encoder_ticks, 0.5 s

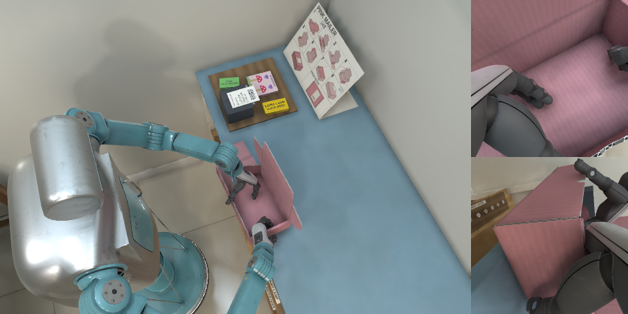R joints 52 44 -77 89 -90 22 98, 514 -130 28, 58 13 -81, -8 99 10, 29, tips 15 24 124, 21 69 126, 5 68 125. L joints 39 12 -45 88 35 -84 59, 461 18 44, -38 -38 -84, -90 -5 43, 96, tips 19 14 122, 21 -96 126, 5 -101 126. Torso joints 391. Base. Camera 329 -442 1354, 11 43 -90, 94 -33 -4
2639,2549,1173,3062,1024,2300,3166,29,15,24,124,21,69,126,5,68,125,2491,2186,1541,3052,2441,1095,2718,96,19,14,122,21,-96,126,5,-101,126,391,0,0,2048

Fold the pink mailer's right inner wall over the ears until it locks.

2756,2492,1117,3018,978,2501,3350,40,15,20,124,21,73,126,5,74,125,2494,2213,1559,3135,2460,1031,2752,89,15,5,125,21,-100,126,4,-103,126,390,0,0,2048
